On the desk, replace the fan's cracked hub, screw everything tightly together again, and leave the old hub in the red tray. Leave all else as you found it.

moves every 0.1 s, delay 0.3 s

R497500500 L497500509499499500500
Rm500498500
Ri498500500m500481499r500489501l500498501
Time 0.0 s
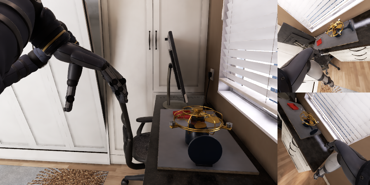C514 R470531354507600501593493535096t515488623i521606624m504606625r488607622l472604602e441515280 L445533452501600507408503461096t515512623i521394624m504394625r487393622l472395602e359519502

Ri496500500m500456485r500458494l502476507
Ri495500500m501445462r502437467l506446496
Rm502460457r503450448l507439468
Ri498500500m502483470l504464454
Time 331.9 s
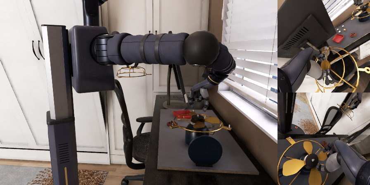C514 R563569465499600500441499580028t515517625i515576626m506544574r490540566l479539559e533503383 L483533587500600500400500508033t515476624i523429626m507428625r490457556l478458551e375503602

R511519544500501500500t500503500i500500499m500500501r500500501l501500500
R509529539500501499500i500503500m500500501r500500501
R505539532500500499500l500500501
R501543527500499499500t500499500
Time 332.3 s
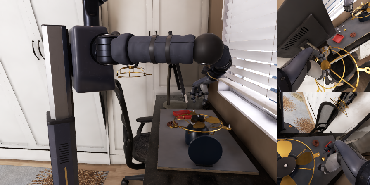C514 R570570487499600500442500581020t516521624i516569625m506544573r490540565l479539559e542505403 L483533587500600500400500508033t515476624i523429626m507428625r490457556l478458551e375503602

R499542523500499500500e503532558
R498536521501499500500e500530556
R495528517501498499500
R491521514
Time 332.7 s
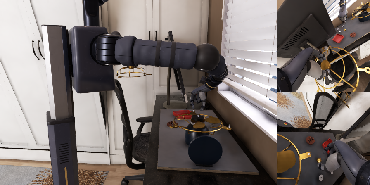C514 R573585500499600499442500581024t515520624i515574625m506544574r490540566l479539560e545512415 L483533587500600500400500508033t515476624i523429626m507428625r490457556l478458551e375503602

R489513510501497500500
R487507507
R486502505
hold
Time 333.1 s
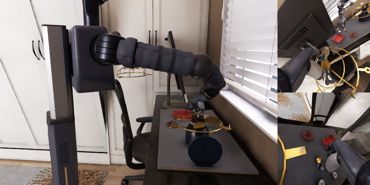C514 R575599508499600500442500582024t515519624i515574625m506544575r490540566l479539560e545521428 L483533587500600500400500508033t515476624i523429626m507428625r490457556l478458551e375503602

R484498504
hold
hold
hold
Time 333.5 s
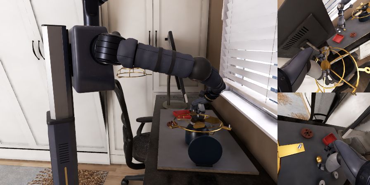C514 R576601508499600500443499582024t515519624i515574625m506544575r490540566l479539560e544522428 L483533587500600500400500508033t515476624i523429626m507428625r490457556l478458551e375503602

hold
R483497505
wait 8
R482502504500495501500
R482506505
R481510506
R480511506501495501500
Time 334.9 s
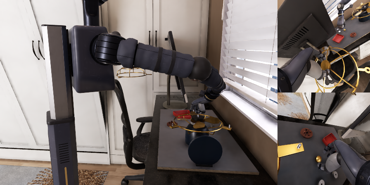C514 R576601509499600500443500582024t515519624i515574625m506544575r490540566l479539560e544522429 L483533587500600500400500508033t515476624i523429626m507428625r490457556l478458551e375503602

R480509505
R480505505
hold
hold
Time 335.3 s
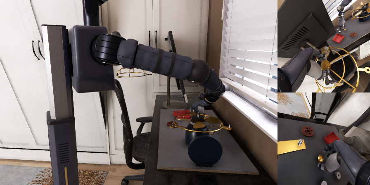C514 R576605509499600500442500582024t515519624i515574625m506544575r490540566l479539560e544525431 L483533587500600500400500508033t515476624i523429626m507428625r490457556l478458551e375503602

hold
R480497507
Rt500504500i500496500
Rt500512500i500489500
Rt500512500i500489500
